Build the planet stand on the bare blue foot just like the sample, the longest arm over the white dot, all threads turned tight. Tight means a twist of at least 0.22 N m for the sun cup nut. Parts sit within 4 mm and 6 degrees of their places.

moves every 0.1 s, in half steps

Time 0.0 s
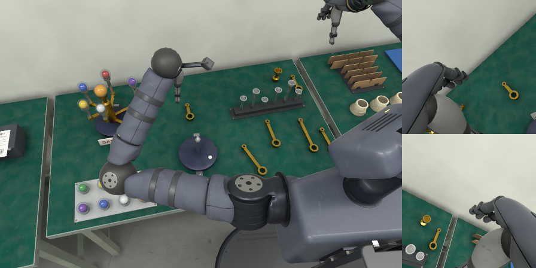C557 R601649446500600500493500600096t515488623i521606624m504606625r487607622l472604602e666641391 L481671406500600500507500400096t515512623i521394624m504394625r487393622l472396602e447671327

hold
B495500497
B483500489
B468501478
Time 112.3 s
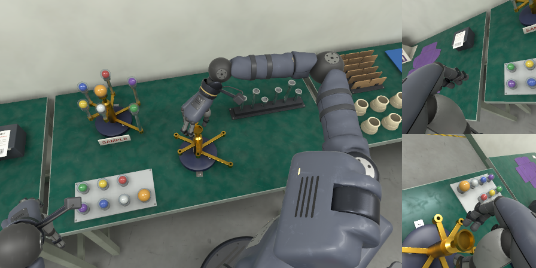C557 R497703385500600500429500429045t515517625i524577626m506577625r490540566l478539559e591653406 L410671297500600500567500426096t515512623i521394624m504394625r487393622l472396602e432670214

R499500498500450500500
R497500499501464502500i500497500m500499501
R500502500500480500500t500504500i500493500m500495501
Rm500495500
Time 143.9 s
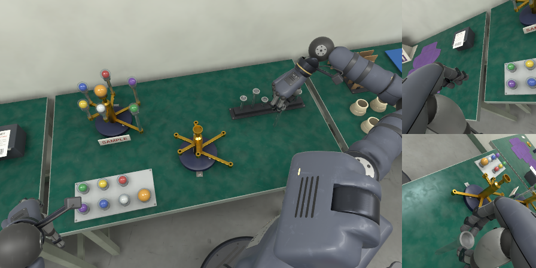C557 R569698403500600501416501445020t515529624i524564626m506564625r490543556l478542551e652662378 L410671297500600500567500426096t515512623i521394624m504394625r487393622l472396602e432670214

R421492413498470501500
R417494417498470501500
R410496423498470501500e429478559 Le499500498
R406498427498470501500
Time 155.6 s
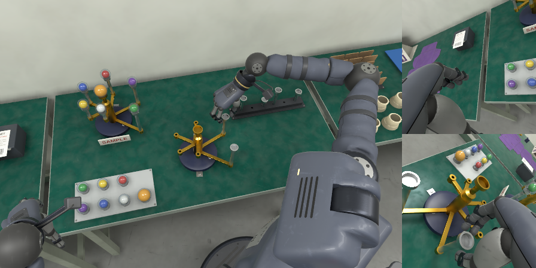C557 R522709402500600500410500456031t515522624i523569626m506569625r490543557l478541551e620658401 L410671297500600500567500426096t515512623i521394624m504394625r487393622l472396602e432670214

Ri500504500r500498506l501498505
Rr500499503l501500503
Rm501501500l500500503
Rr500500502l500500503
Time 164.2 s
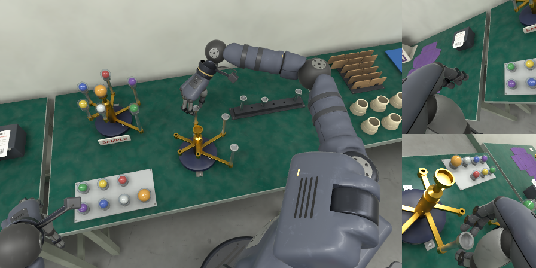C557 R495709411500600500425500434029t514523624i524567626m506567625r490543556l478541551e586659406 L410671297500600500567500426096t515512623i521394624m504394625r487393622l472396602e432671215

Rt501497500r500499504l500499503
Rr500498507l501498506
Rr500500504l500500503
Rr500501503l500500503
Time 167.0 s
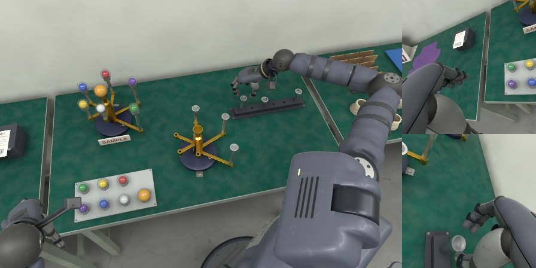C557 R543719436500600500405500531037t515521624i523572625m507572625r490540566l479540559e636660393 L410671297500600500567500426096t515512623i521394624m504394625r487393622l472396602e432671215

R500534500t500505500
R500528500500502500500i500496500m500495500
R500516500t500504500i500497500m500495500
R500504500t500504500i500496500m500495500
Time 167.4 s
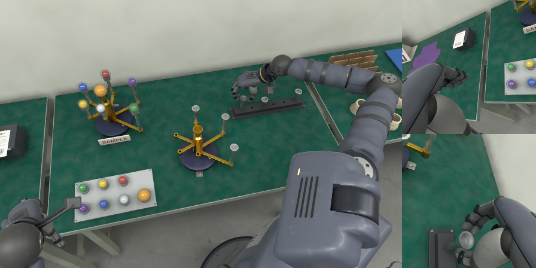C557 R543724436500600500405500532027t515526624i523568625m507567625r490540566l479540559e635661393 L410671297500600500567500426096t515512623i521394624m504394625r487393622l472396602e432671215

Rt500504500m500495500
Rt499499500i500496500m499500500
hold
Ri500496501m500501500
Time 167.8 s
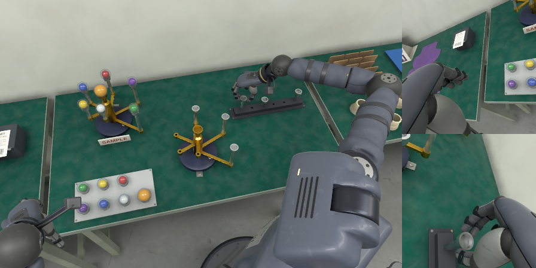C557 R543724436500600500405500532025t515525625i523564625m506565625r490540566l479540559e635661393 L410671297500600500567500426096t515512623i521394624m504394625r487393622l472396602e432671215

Rt501507499i500500499m500497499
Rt502513497i500498499m500494498r500500498l500500498
Rt501511498r500500497
Rt501511497i499495499r500500497l501500497
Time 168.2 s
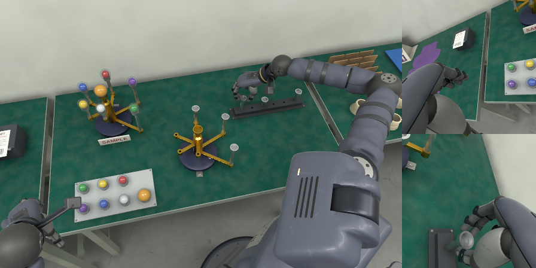C557 R543724436500600500405500532022t516528624i524565625m506565625r490540564l478540558e635661393 L410671297500600500567500426096t515512623i521394624m504394625r487393622l472396602e432671215

R500496500t501513496i499493498m500493497r500500497
R500474500r500500497l501501498
R494452501t501512497r500500497l500500498
R472440510500502500500r500500497l500500498
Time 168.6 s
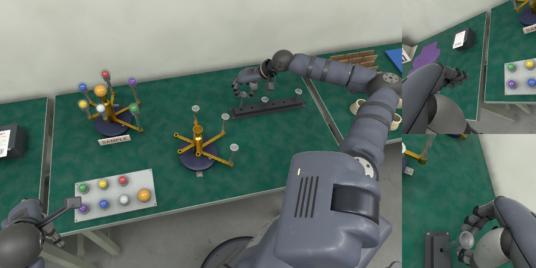C557 R542717436500600500405500532021t516528624i524564625m506564625r490540560l479540555e635661393 L410671297500600500567500426096t515512623i521394624m504394625r487393622l472396602e432671215

R444440518499506498500e453476527
R414446522499512498500t501513497r500501497l500501498e431470536
R394454521500518500500e412470539
R385462508500522500500e403470534
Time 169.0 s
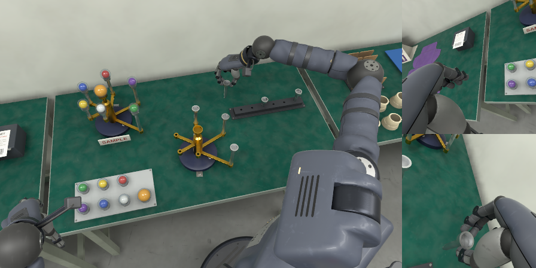C557 R522706441500600499409501542021t516528624i524564625m506564625r490541557l478541552e620655400 L410671297500600500567500426096t515512623i521394624m504394625r487393622l472396602e432670214

R383466495502522499500t501515496m500492498r500501499l500501498e397466526
R384470477503522501500t501517495i499492498m500491497
R389472459501522502500t501519494r500501499
R398476438500522500500m499490496r500502499
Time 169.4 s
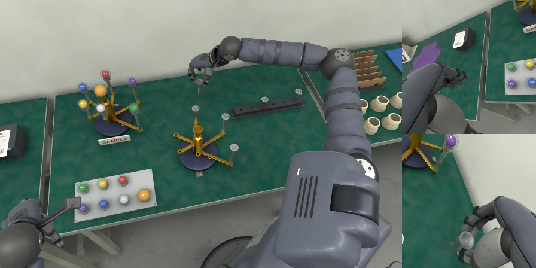C557 R497700434500600499418501557020t515529624i524564625m507564625r490542556l478542551e598648405 L410671297500600500567500426096t515512623i521394624m504394625r487393622l472396602e432671215

R410482423500522500500i498492497e419468497
R424486406501522502500t502515496i498493498m499491497e426466491
R439490394501522502500t502517495i498492497m500491496e431472488
R456496388500520500500t502515496i499493498m500492497e436474486
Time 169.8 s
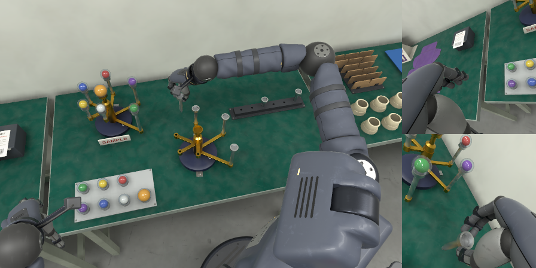C557 R481697413500600500428500570020t515529624i523564625m506564625r490543556l478542551e581642403 L410671297500600500567500426096t515512623i521394624m504394625r487393622l472396602e432671215

R468502390500518500500t502517495i499492498m500491497e443478485
R481510411500512500500t502519494i499492497m500490496e455486487
R493516438i499491497
R500528469
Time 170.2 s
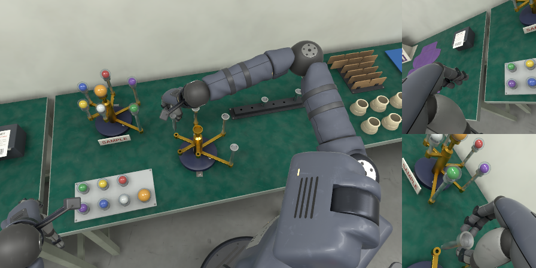C557 R477700395500600501433500574020t515529624i524563625m507564625r490543556l478542551e571638400 L410671297500600500567500426096t515512623i521394624m504394625r487393622l472396602e432671214

R500536491
R501524502
hold
hold
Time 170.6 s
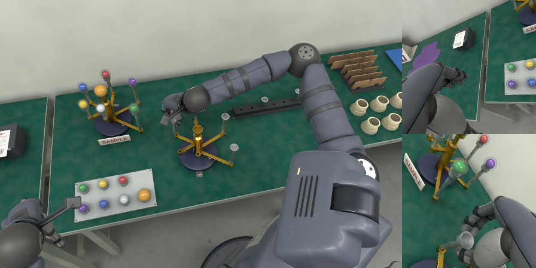C557 R477704395500600500433500574020t515529624i524563625m507564625r490543556l478542551e570641401 L410671297500600500567500426096t515512623i521394624m504394625r487393622l472396602e432671214

R500498500500502500500
R500498500
hold
R500500500
R504504503
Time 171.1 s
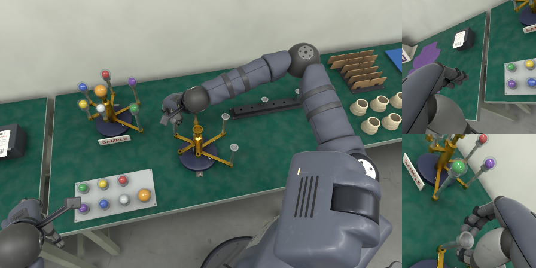C557 R477704395500600500434500575020t515529624i524563625m507564625r490543556l478542551e570641401 L410671297500600500567500426096t515512623i521394624m504394625r487393622l472396602e432671214

R506506503
R505506504
R501506502
R500508500
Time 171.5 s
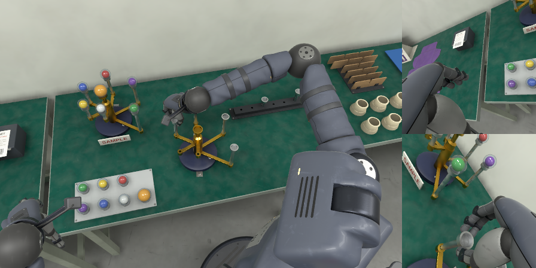C557 R478705396500600500434500575020t515529624i524563625m507564625r490543556l478542551e571642401 L410671297500600500567500426096t515512623i521394624m504394625r487393622l472396602e432671214

R500510500
hold
R502502499
hold
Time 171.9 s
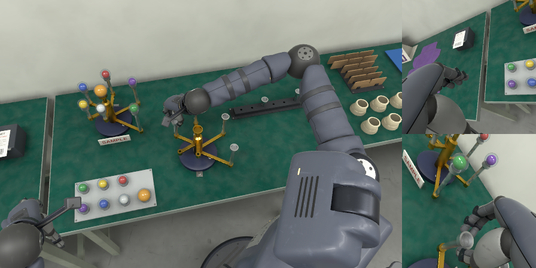C557 R478707396500600500434500575020t515529624i524563625m507564625r490543556l478542551e570642401 L410671297500600500567500426096t515512623i521394624m504394625r487393622l472396602e432671214

hold
R498510496
R495518494t502514496i499494498m499492497
Rt501505499i499498499m500497499
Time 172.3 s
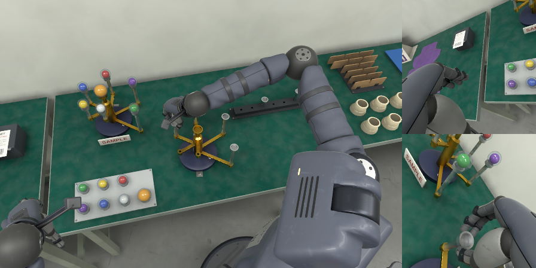C557 R477709395500600500434500575020t516528624i524563625m507564625r490543556l478542551e569643401 L410671297500600500567500426096t515512623i521394624m504394625r487393622l472396602e432671214

R500502500t500499500i500501500m500501500
Rt500498500i500502500m500502500
Rt500497500i500503500m500504500
R500502500t500496500i500504500m500504500
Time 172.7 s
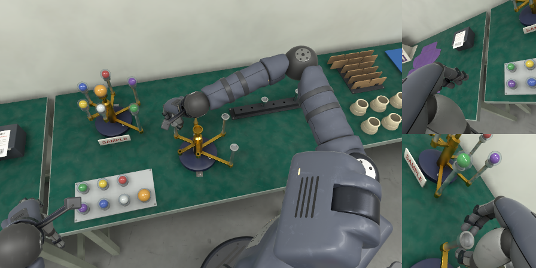C557 R477709395500600500434500575027t516525624i524566625m507567625r490543556l478542551e569644401 L410671297500600500567500426096t515512623i521394624m504394625r487393622l472396602e432671214

Rt500495500i500506500m500506500r500498504l500499504
Ri500505501l500499503
Rr500498507l501498505
Rr500500504l500499502
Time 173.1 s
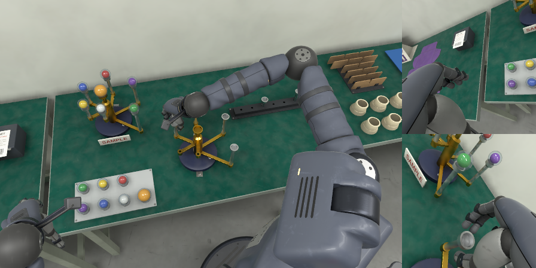C557 R477709395500600500434500575036t516521624i524572626m507572625r490541562l478540555e569644401 L410671297500600500567500426096t515512623i521394624m504394625r487393622l472396602e432671214

Rr500500504l500500502
Rt499500500l500500502
Rr500500502
Rr500500502
Rl501500502
R500496500i500501500r500499501
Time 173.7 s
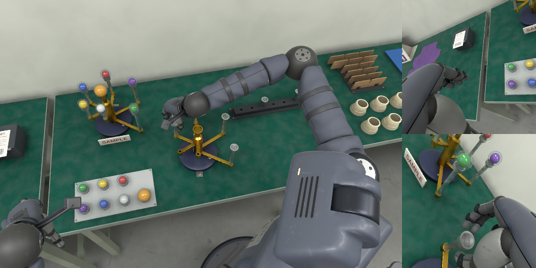C557 R477709395500600500434500575037t515521624i524572626m507572625r490541566l479540558e569644401 L410671297500600500567500426096t515512623i521394624m504394625r487393622l472396602e432671214

R503478501e505482497
R512458505
R538456516l500499501
R567464529
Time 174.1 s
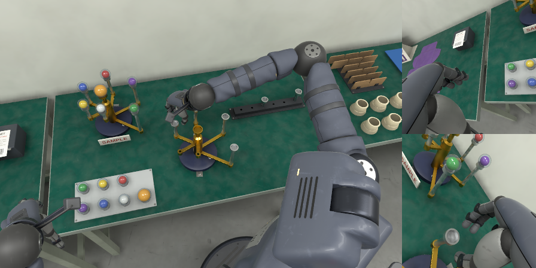C557 R483701397500600500434500575037t515521624i524573626m507573625r490540566l479539560e574640401 L410672297500600500567500426096t515512623i521394624m504394625r487393622l472396602e432670214

R593478540
R608492548e618504506
R613502549
R612506546
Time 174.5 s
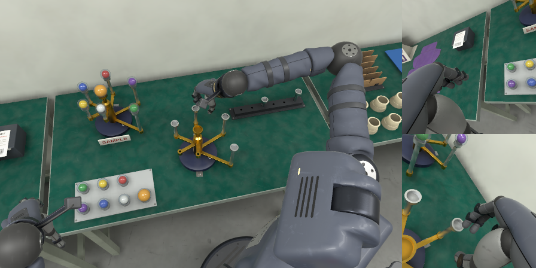C557 R503700406500600500434500575037t515521624i524573626m507573625r490540566l479539560e599641403 L410671297500600500567500426096t515512623i521394624m504394625r487393622l472396602e432671215

R612510546
R611512549
R611514549e611536463
R611516549e607536454
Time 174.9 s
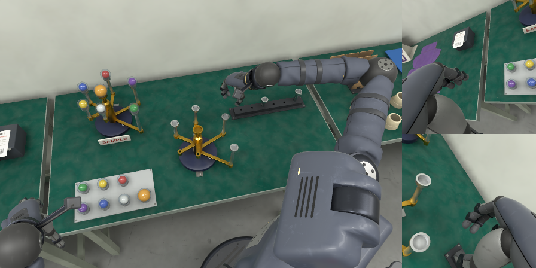C557 R531703418500600500434500575037t515521624i524573626m507573625r490540566l479539560e626650397 L410671297500600500567500426096t515512623i521394624m504394625r487393622l472396602e432671214

R610518547
R610518547
R611520549
R611522549
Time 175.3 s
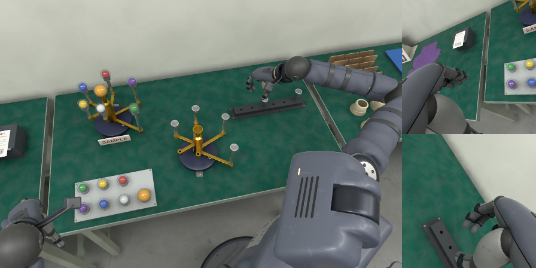C557 R556707429500600500434500575037t515521624i524573626m507573625r490540566l479539560e646660384 L410671297500600500567500426096t515512623i521394624m504394625r487393622l472396602e432671214

R610522547
R610522547
R608524548e535536450
R608528548
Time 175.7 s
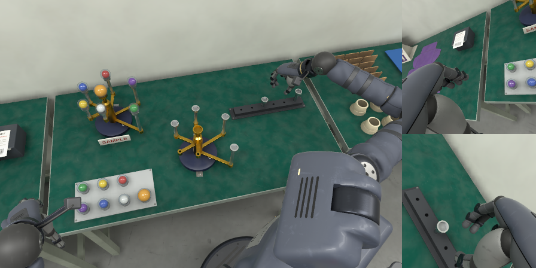C557 R580712439500600500434500575037t515521624i524573626m507573625r490540566l479539560e657669372 L410671297500600500567500426096t515512623i521394624m504394625r487393622l472396602e432671214

R607530546
R601534542
R576532533
R549528522
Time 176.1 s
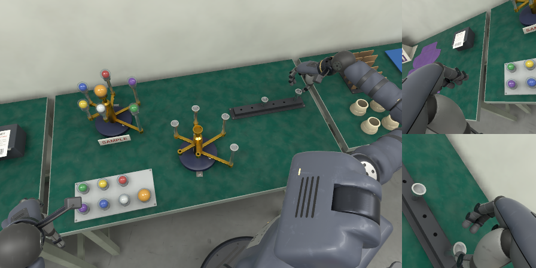C557 R600719448500600500434500575037t515521624i524573626m507573625r490540566l479539560e661672365 L410671297500600500567500426096t515512623i521394624m504394625r487393622l472396602e432671214

R523516510
R506504503
hold
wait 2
R499516498
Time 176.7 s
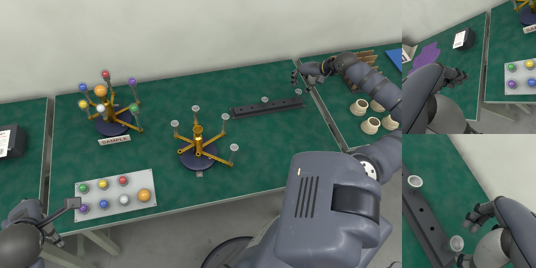C557 R602721449500600500434500575037t515521624i524573626m507573625r490540566l479539560e661672365 L410671297500600500567500426096t515512623i521394624m504394625r487393622l472396602e432671214

R499532498t500504500i500495500m500496500e498508501
R498534501t500505500i500494500m500495500
R498528501t500505500i500494500m500495500
R500518500t500504500i500494500m500495500
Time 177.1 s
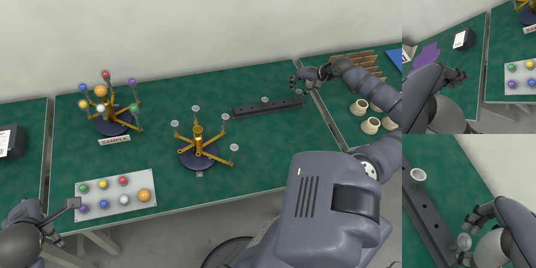C557 R601727449500600500434500575029t515525624i524568626m507569625r490540566l479539560e661673365 L410671297500600500567500426096t515512623i521394624m504394625r487393622l472396602e432671214

Rt500504500i500494500m500495500
Rt500504500i500494500m500495500
Ri499497499m500499499
Rt501512497i499495498m500496498r500500498l500501498
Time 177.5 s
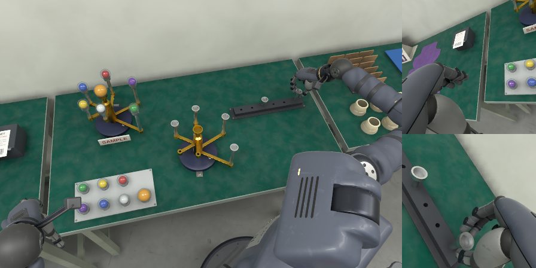C557 R601728449500600500434500575023t515526625i524563626m507564626r490540566l479539560e661672365 L410671297500600500567500426096t515512623i521394624m504394625r487393622l472396602e432671214

Rt502519494i498492497m499493497r500500497l501500497
Rt502521493i498491497m499491497l501500497
Rt502520494i498489497m499489497r500500497l501500497
Rt501513497i499492498m500492497r500500497
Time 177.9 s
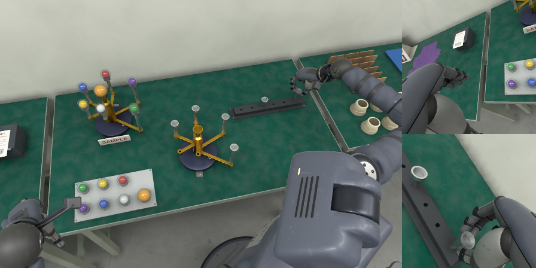C557 R601728449500600500434500575020t515529624i523563626m506565626r491540563l479539556e661672365 L410671297500600500567500426096t515512623i521394624m504394625r487393622l472396602e432671214

Rl500500498
R500496500r500500497l500500498
R500476500t501515496l500500498
R495452498
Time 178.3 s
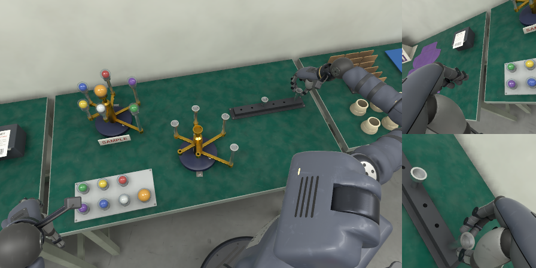C557 R601726449500600500434500575020t515528624i524562626m506564625r491540559l479539554e661672365 L410671297500600500567500426096t515512623i521394624m504394625r487393622l472396602e432671214

R474438493r499501498l500501498
R449432488
R425432480
R410438474r500501499l500501499
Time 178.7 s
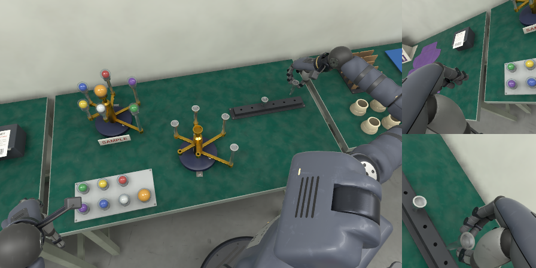C557 R591712446500600500434500575020t515528624i524562626m506564625r490541557l479540552e659670368 L410671297500600500567500426096t515512623i521394624m504394625r487393622l472396602e432671214

R403442469t501516495
R398446465t501518495i499492498m500492497r500501499l500501499
R398450460t501516495r500501499
R399454458498498501500t501514496i499493498m500493497
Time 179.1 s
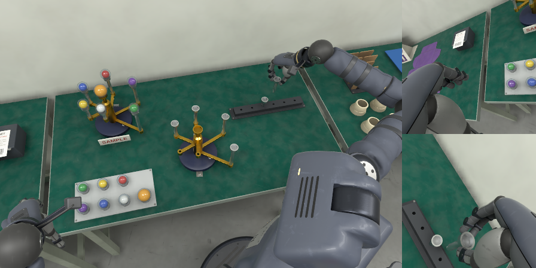C557 R569700438500600500434500575020t515528624i524562626m506564625r490542556l478541551e652664378 L410671297500600500567500426096t515512623i521394624m504394625r487393622l472396602e432671214

R400456455t501516495i498492497m500492497r500502499
R401456452t501514496i498493498
R402460449e440450545
R403462447t502517495i499493498e436444542
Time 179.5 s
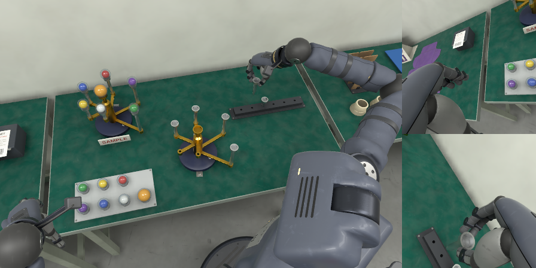C557 R547690428500600499433501574020t514528624i524562626m506564625r490543556l478541551e640655389 L410671297500600500567500426096t515512623i521394624m504394625r487393622l472396602e432671215

R404462444t501515496i499493498m500493497e426448540
R403468440e418450538
R404470437
R405472434
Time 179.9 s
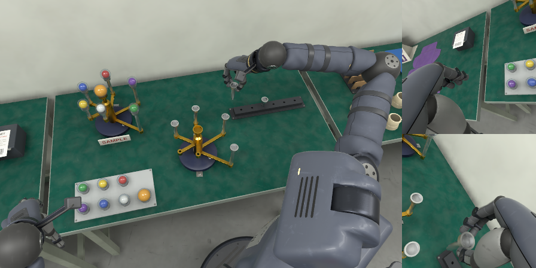C557 R528683416500600500433500575020t514528624i524562626m507565625r490543556l478541551e622643397 L410671297500600500567500426096t515512623i521394624m504394625r487393622l472396602e432671214

R408476431t502514496
R409480428e402450510
R410488427e398452503
R411496424e395460498
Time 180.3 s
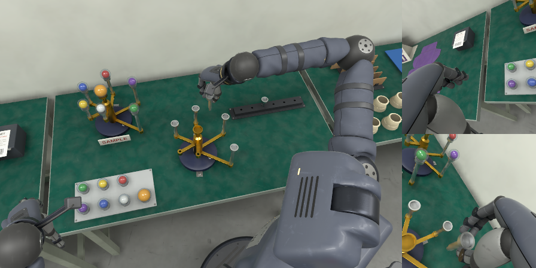C557 R505679399500600500433501575020t515528624i524562626m507564625r490543556l478541551e600632400 L410671297500600500567500426096t515512623i521394624m504394625r487393622l472396602e432671214

R414508421e393472493
R420522420e394482487
R431544428e403496487
R445566438e416510490
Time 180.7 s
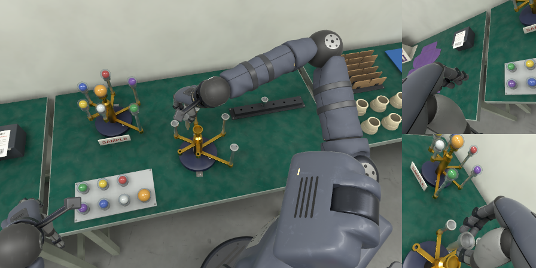C557 R488682383500600500433500575020t515528624i524562626m507564625r490543556l478541551e577628398 L410671297500600500567500426096t515512623i521394624m504394625r487393622l472396602e432671215

R467580458
R485582479
R494568492
R499548498
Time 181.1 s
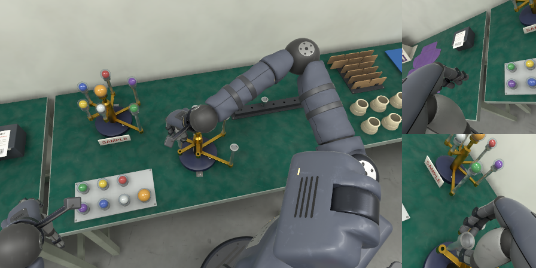C557 R481701375500600499433501575020t515528624i524562626m507564625r490543556l478541551e566635398 L410671297500600500567500426096t515512623i521394624m504394625r487393622l472396602e432671214

R502524499
R502506499
hold
hold
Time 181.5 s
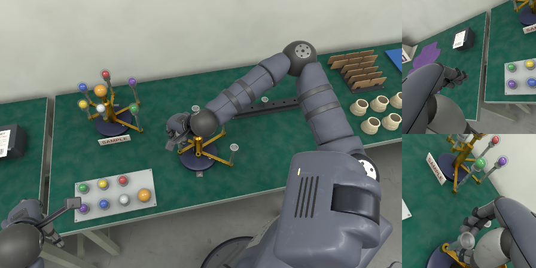C557 R482704375500600500433500575020t515528624i524562626m507564625r490543556l478541551e566637398 L410671297500600500567500426096t515512623i521394624m504394625r487393622l472396602e432670214

hold
R498502501
R496506500
R496508500
R498506501
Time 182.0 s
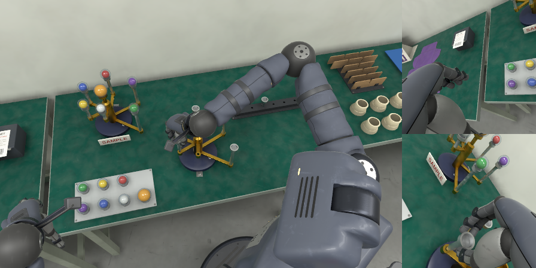C557 R481705375500600500433500575020t515528624i524562626m507564625r490543556l478541551e565638398 L410671297500600500567500426096t515512623i521394624m504394625r487393622l472396602e432671214

R500508500
R502508499
R502508499t501515496m499492498
Rt502517495i498492497m499492497e495496496
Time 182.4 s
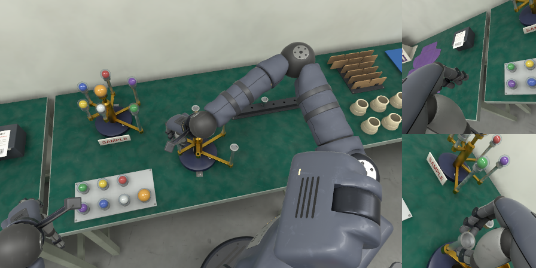C557 R481706375500600500433500575020t515528624i524562626m506564625r490543556l478541551e565638398 L410671297500600500567500426096t515512623i521394624m504394625r487393622l472396602e432670214

Rt502519494i498491497m500491497
Rt502520494i498491497m500490497
hold
R503498501
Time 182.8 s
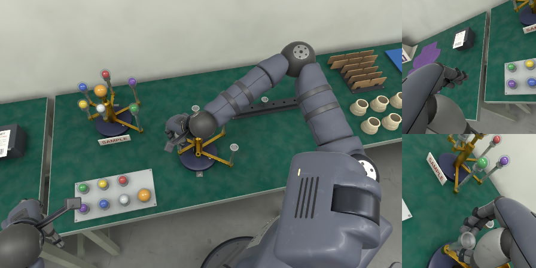C557 R481706375500600500433500575019t515529624i524561625m506564625r490543556l478541551e565637398 L410671297500600500567500426096t515512623i521394624m504394625r487393622l472396602e432671215

R503490501
R500490500t501517495i499492497m500491496
Rt501514496i499494498m500493497
hold
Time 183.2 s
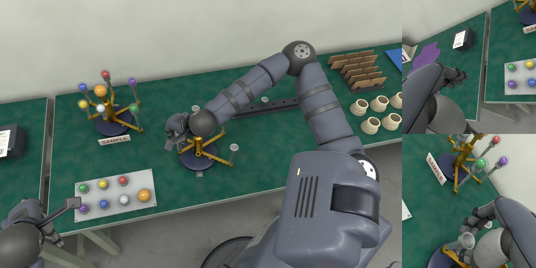C557 R481704375500600499433500575020t515528624i524562625m506564625r490543556l478541551e565636398 L410671297500600500567500426096t515512623i521394624m504394625r487393622l472396602e432671215

hold
hold
R504500503
R505502504
R504504503
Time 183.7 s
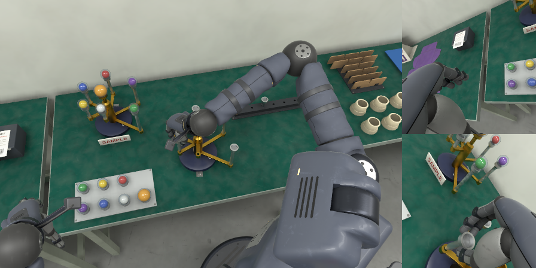C557 R481705376500600500433500575020t515528624i524562625m506564625r490543556l478541551e566637398 L410671297500600500567500426096t515512623i521394624m504394625r487393622l472396602e432671215

R501506502
R501508502
R500510500
hold
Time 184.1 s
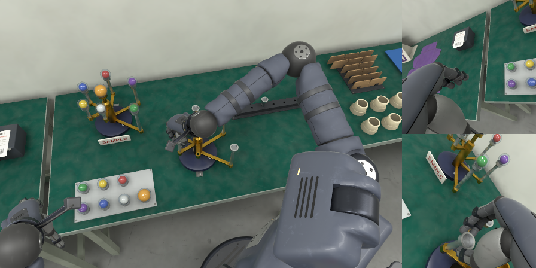C557 R481706376500600499433500575020t515528624i524562625m506564625r490543556l478541551e566638398 L410671297500600500567500426096t515512623i521394624m504394625r487393622l472396602e432671215

R500502500
hold
hold
hold
R500508496
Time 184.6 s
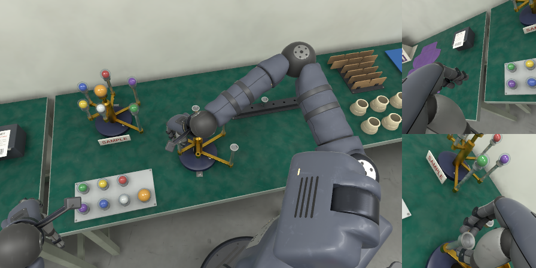C557 R481707376500600499433500575020t515528624i524562625m506564625r490543556l478541551e566638398 L410671297500600500567500426096t515512623i521394624m504394625r487393622l472396602e432671215

R500516491t500511498i499495499m500494498
R498514492t500504499i500498499m500498499
Rt500499500i500501500m500501500
Rt500498500i500502500m500502500
